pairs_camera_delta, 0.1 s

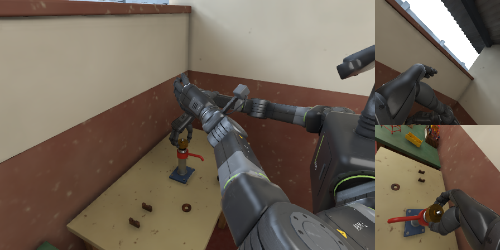R -24 80 951, -2 87 49, -84 26 -49, 44, tips 16 16 124, 24 75 125, 6 75 125, -10 42 56, -22 42 51. L 36 -120 641, 17 -46 87, 90 43 5, 96, tips 15 12 123, 21 -106 124, 4 -106 125, -13 -107 122, -28 -104 102. Base. Camera 724, 2 -87 -49

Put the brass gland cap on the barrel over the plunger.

R: position x=+0 y=+11 z=+6 grip=-15 thumb thumb_x=+1 thumb_y=+27 thumb_z=-6 index index_x=-2 index_y=-14 index_z=-3 middle middle_x=+0 middle_y=-13 middle_z=-4 ring ring_x=+0 ring_y=+0 ring_z=+0 little little_x=+0 little_y=+0 little_z=+0 | L: position x=+0 y=+0 z=+0 rotation rx=+0.0 ry=+0.0 rz=+0.1 | base forward=+0 left=+0 turn_left=+0.0
